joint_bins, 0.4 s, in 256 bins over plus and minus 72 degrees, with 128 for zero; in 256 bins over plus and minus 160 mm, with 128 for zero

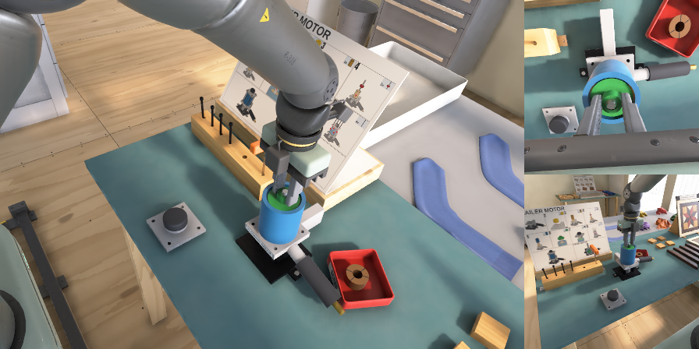R joints 31 32 33 105 -22 49 12, 536 -55 998, 0 0 -100, 0 -100 0, 25. Torso joints 574. Camera 200 -342 1474, 49 51 -71, 78 -62 9

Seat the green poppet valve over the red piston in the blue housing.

128 128 128 128 128 128 128 99 128
